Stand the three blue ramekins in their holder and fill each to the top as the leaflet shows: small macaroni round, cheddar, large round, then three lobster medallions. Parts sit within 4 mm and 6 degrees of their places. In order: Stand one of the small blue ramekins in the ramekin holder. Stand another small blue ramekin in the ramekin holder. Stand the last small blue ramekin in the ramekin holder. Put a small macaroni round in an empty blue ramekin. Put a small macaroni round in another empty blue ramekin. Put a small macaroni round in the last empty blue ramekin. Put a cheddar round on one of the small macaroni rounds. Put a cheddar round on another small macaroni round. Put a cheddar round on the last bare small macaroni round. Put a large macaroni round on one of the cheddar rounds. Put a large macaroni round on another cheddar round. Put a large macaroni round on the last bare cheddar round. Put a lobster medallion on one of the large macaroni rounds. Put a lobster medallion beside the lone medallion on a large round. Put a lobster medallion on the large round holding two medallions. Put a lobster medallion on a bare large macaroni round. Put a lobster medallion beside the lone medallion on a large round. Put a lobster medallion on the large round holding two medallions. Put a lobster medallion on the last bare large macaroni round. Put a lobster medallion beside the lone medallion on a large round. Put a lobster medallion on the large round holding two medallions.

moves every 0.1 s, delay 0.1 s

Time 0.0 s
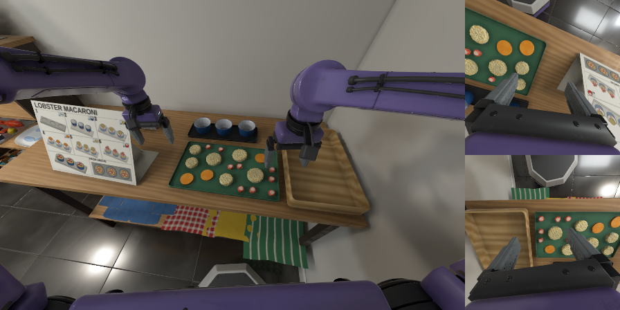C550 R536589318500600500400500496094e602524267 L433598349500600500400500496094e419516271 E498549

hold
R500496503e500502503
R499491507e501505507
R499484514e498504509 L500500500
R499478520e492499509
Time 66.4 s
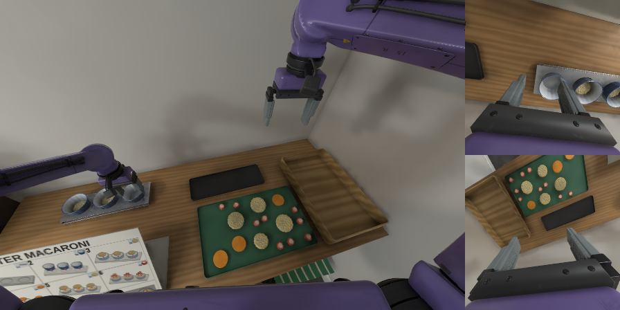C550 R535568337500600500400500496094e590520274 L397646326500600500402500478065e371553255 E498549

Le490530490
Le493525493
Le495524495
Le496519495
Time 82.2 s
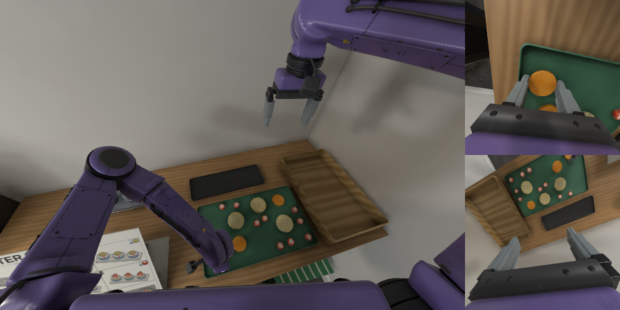C550 R535568337500600500400500496094e591521275 L488677272500600500474500596053e425578305 E498549

L497466505500499500500e487475497
L493458511500498500500e478466494
L484460525500496500500e465467487
L476467539500494500500e454472481
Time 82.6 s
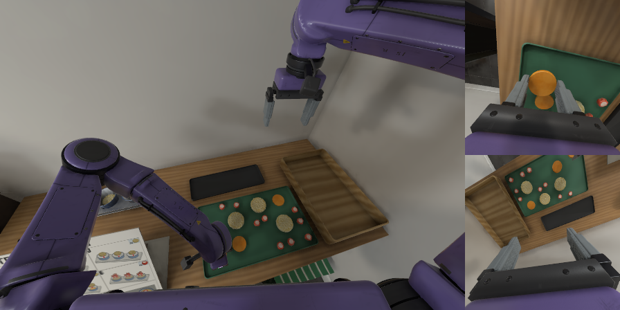C550 R535568337500600500400500496094e591520275 L486664275500600500472500596053e420571304 E498549

L469479549500493501500e452483478
L466488554500493501500e456491477
L464495554500493501500e460498477
L462498553500493500500e463501476
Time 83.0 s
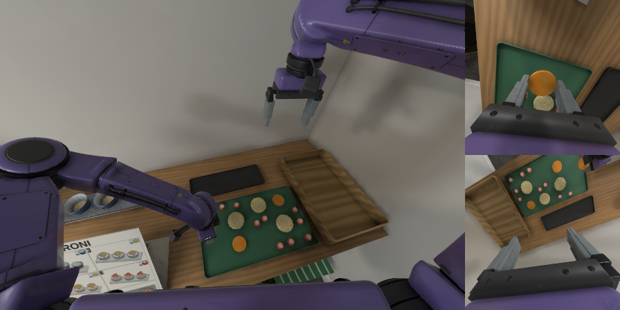C550 R535568337500600500400500496094e591521275 L476657292500600500464500593053e403563297 E498549

L457500548500493500500e466503475
L452500543500494500500e467504473
L446500535500494501500e467505470
L442500529500493501500e466506466
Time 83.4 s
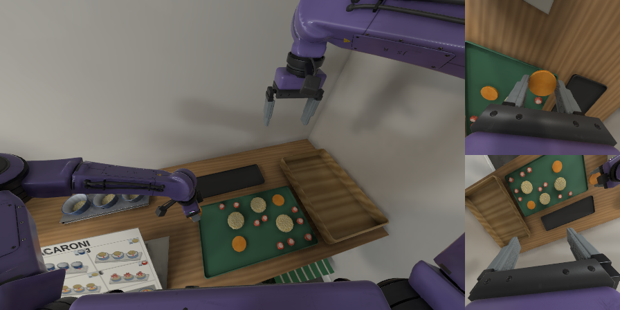C550 R535568337500600500400500496094e591520274 L456656312501600499456501590053e386564284 E498549

L439500522501493501500
L438500517501493501500
L436500510500493501500
L435500506500493501500e474512455
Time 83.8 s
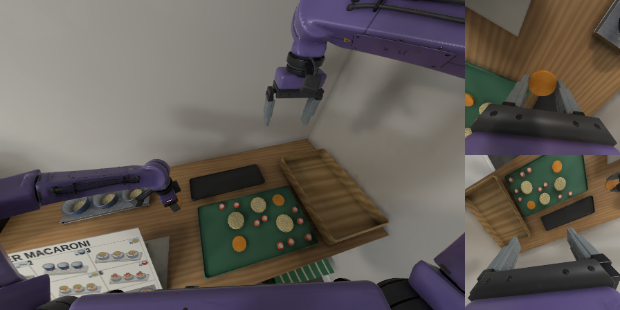C550 R535568337500600500400500496094e591520274 L433656319500600500448500585053e375567269 E498549

L435500502500493500500
L435500500500493501500
L435500499500493501500
L435500499500493501500
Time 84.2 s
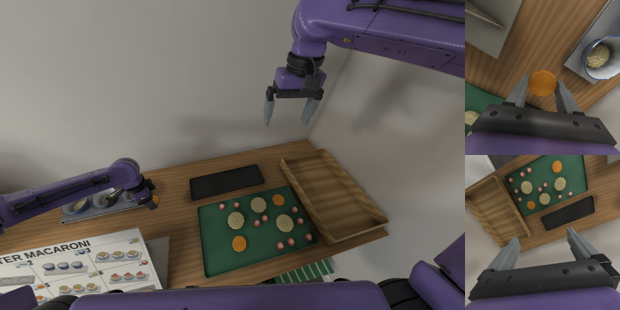C550 R535568337500600500400500496094e591520274 L412656319501600500441500581053e369571256 E498549

L435500499499494501500
L435500500500494501500
L435500500500493501500
L435500501500493501500
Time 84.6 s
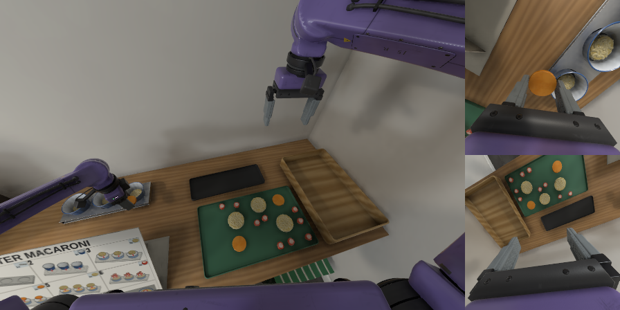C550 R535568337500600500400500496094e591520274 L388656319501600500435500576053e365575243 E498549

L435500501500493501500
L435500502500493501500
L435500503500493501500
L435499504500493501500
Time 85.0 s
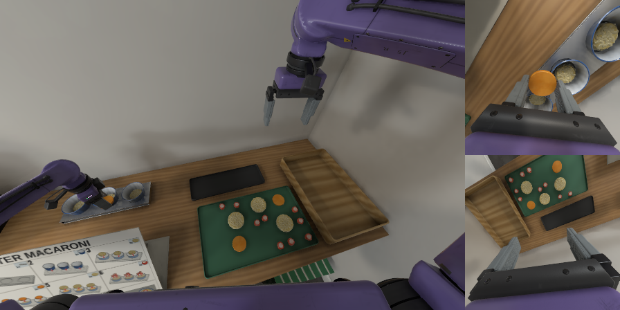C550 R535568337500600500400500496094e591520274 L361657320501600500427501569053e365577239 E498549

L435500504500494501500
L436501504500493501500
L442503504500493501500
L451504504501493501500
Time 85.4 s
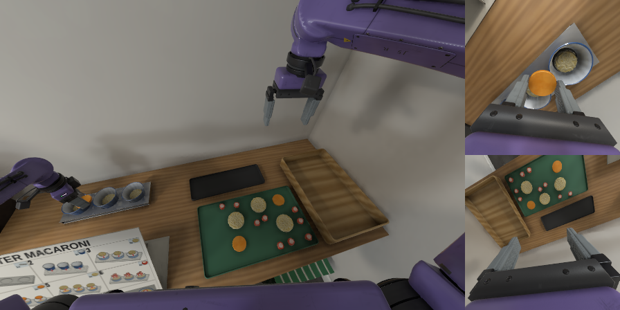C550 R535568337500600500400500496094e591520274 L340657320501600500422501563053e365575244 E498549

L464506504501495502500
L476507503500496502500
L487505502
hold
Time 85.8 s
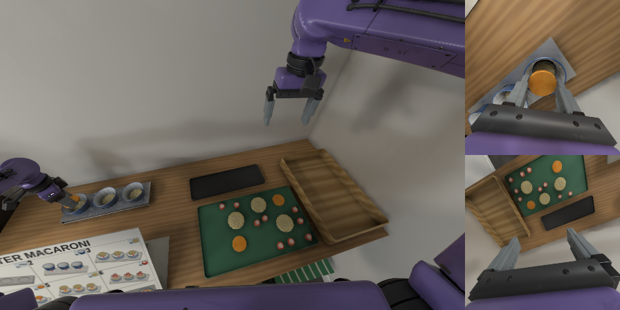C550 R535568337500600500400500496094e591520274 L327659321500600500418500558053e368574254 E498549

hold
L501500501
hold
L501501500
